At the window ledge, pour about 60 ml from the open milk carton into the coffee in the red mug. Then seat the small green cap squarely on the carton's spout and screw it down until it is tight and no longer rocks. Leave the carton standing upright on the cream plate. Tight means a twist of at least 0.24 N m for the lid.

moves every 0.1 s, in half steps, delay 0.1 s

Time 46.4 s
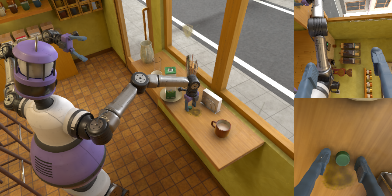C545 R547756474499600500581500559026e473680455 L410637474589517457524403510100e286652508

hold
hold
R500500500501500498494
hold
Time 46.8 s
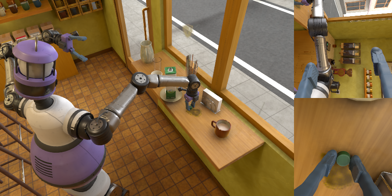C545 R547756474500600500581500559025e472680455 L410637474589517457524403510100e286652508

R500500500500500500500
R500500500
hold
hold
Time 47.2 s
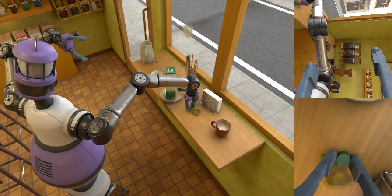C545 R547756474500600500581500559025e472680455 L410637474589517457524403510100e286652508

R500486500500494500500
R500472500500486500500
R500458500500468500500
R500450500500448500500
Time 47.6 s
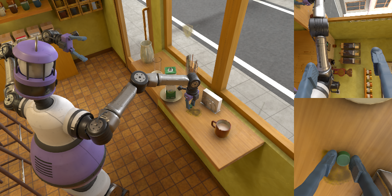C545 R547751474500600500572500569025e472677455 L410637474589517457524403510100e286652508

R500444500500434500500
R500440500500426500500
R497440503500424500500
R496440505500424500500
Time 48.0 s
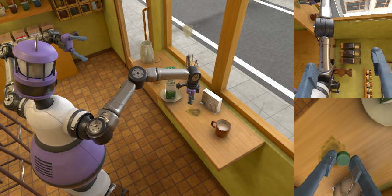C545 R547738474500600500526500597025e471669455 L410637474589517457524403510100e286652508

R493440506500424500500
R493442508500424500500
R489444511499422502500
R488444515500422500500e495462492
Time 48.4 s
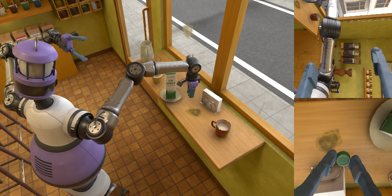C545 R546724476500600500467500594025e469661453 L410637474589517457524403510100e286652508

R485444516500424500500e491460490
R483444517500424500500
R481446521500424500500
R481446523500424500500
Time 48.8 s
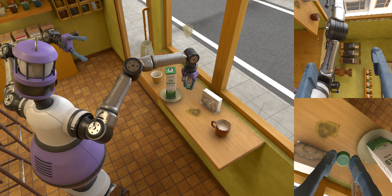C545 R542712480500600500420500560025e467653452 L410637474589517457524403510100e286652508

R479450522500424500500
R478450524500424500500
R476450525500424500500
R476452525499424502500
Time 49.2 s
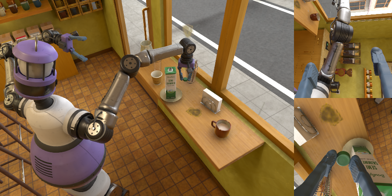C545 R538702484500600500401500513025e465649451 L410637474589517457524403510100e286652508

R475454527501424503500
R474456529502424501500
R470460534500422500500
R465464536500422500500
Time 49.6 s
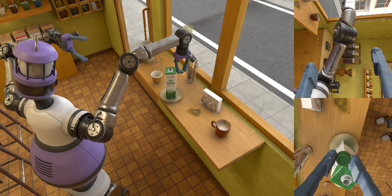C545 R531691492500600500415500448025e464645449 L410637474589517457524403510100e286652508

R464472538502424501500
R464478538500426500500
R464482538500430500500
R468486535502440501500
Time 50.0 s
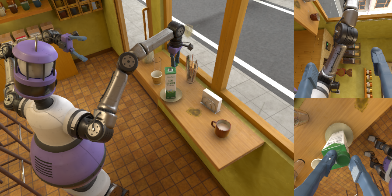C545 R523685500500600500457500410025e463644449 L410637474589517457524403510100e286652508

R475490527500456500500
R482492519500472500500
R492496510500486500500
hold
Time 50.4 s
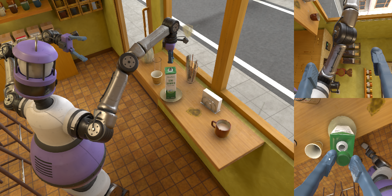C545 R518683505500600500480500402025e463645450 L410637474589517457524403510100e286652508

hold
hold
R498512499
R497526501
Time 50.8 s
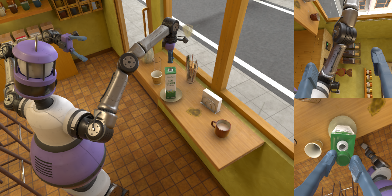C545 R519684505500600500480500402025e463646450 L410637474589517457524403510100e286652508

R496538500
R496548500e477498509
R497542501
R500532500
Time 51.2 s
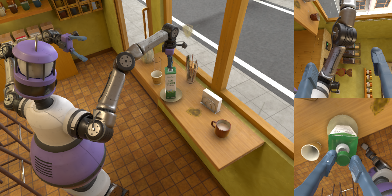C545 R518694505500600500479500402025e458646452 L410637474589517457524403510100e286652508

R500524500
R499516502
R497508501
hold
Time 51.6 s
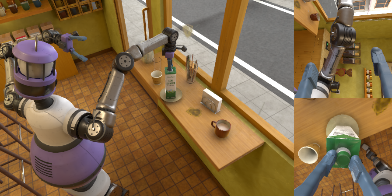C545 R517698505500600500480500402025e457646453 L410637474589517457524403510100e286652508

hold
R501500498
R501506498
R500512500500504500500
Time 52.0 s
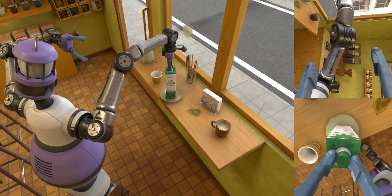C545 R517698505500600500479500402025e457646453 L410637474589517457524403510100e286652508

R500514500500520500500
R500516500502542501500
R502516501501566503500
R501518503499586502500
